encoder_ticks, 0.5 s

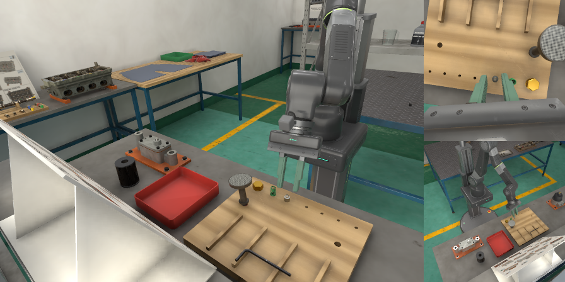R joints -21 30 100 -7 27 15, 563 107 66, 38 8 -92, 21 -98 0, 26. Torso joints 441. Base. Camera 1056 329 465, -65 -60 -46, -65 76 -7
1812,2393,3188,1963,2353,2216,26,441,0,0,2048

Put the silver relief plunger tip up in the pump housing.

1815,2401,3197,1968,2331,2206,26,441,0,0,2048
